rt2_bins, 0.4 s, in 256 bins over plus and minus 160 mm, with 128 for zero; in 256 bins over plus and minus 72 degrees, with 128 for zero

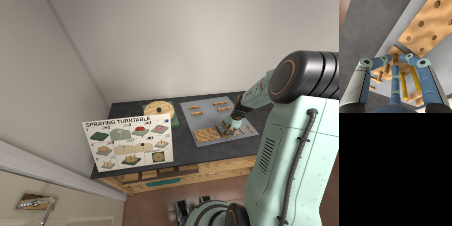R 401 -228 59, 0 -1 -100, 98 18 0, 20, tips 0 -18 147, 15 9 147, -15 9 146. Base. Camera 51 199 692, 66 -10 -74, -14 -99 0

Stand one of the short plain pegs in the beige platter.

0 128 128 128 128 128 128 238 128 132 128 124 126 128 131 126 128 128 128 128
